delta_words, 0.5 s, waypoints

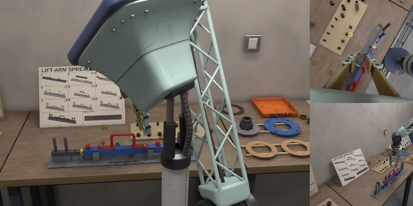R -47 741 1348, 16 98 10, 43 2 -90, 35. Base. Camera 869, 0 42 91, 100 0 0

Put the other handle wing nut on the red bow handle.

R left 16 up 23 near 27 tipaway 9 cw 15 tipright 29 close 9 B500500500
